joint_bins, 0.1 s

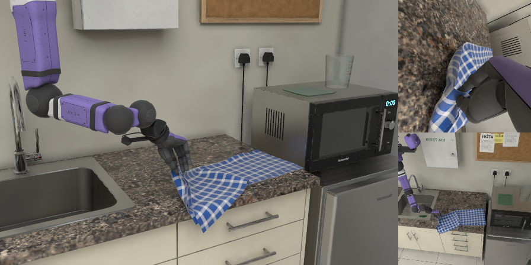R joints 56 -7 100 -76 -50 -32, 332 -145 997, 25 -29 -92, 71 70 -3, 0, tips 18 47 119, 23 59 122, 4 55 122, -13 50 120, -28 52 107. Torso joints 551. Base. Camera -188 -1162 1451, 48 83 -28, 86 -50 1

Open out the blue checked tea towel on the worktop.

126 129 127 130 128 128 0 128 128 128 128 128 128 128 128 128 128 128 128 128 128 128 128 126 128 128
